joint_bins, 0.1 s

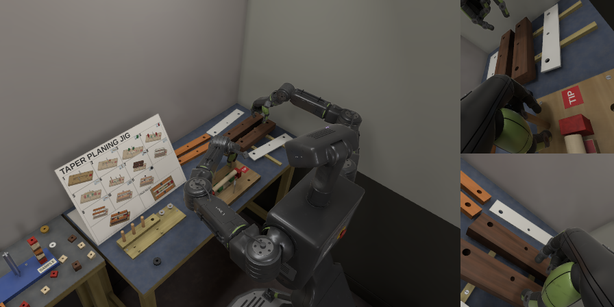R joints 82 71 -79 79 80 -56 10, 557 -479 138, 1 0 -100, 100 -1 1, 27, tips 15 18 124, 15 76 125, 7 43 74, -10 40 66, -21 39 60. L joints 82 -9 -93 58 89 -46 -11, 497 -220 64, 3 -3 -100, -26 96 -4, 16, tips 15 -25 124, 16 -69 125, 6 -43 73, -10 -40 66, -21 -39 60. Torso joints 433. Base. Camera -189 710 1204, 44 -58 -68, -75 -65 7

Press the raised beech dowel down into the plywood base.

128 128 128 128 128 128 128 71 128 128 128 128 128 128 128 128 128 128 128 128 128 128 128 128 128 128 128 128 128 128 46 128 128 128 128 128 128 128 128 128 128 128 128 128 128 128 128 128 128 128
